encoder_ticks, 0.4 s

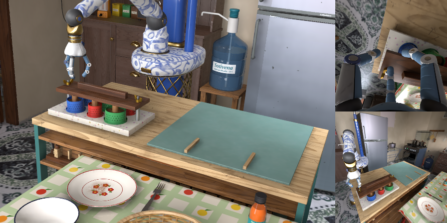R joints 5 49 -9 71 7 61 -93, 627 -102 143, 0 0 -100, 20 98 0, 52, tips 0 -36 147, 31 18 146, -28 14 146. Torso joints 567. Base. Camera 2035 1001 698, -84 -39 -38, -44 90 6
2107,2606,1949,2852,2130,2742,993,52,0,-36,147,31,18,146,-28,14,146,567,0,0,2048

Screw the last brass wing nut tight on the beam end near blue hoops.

2094,2643,1953,2781,2129,2778,1015,56,0,-36,147,31,18,146,-31,21,146,567,0,0,2048
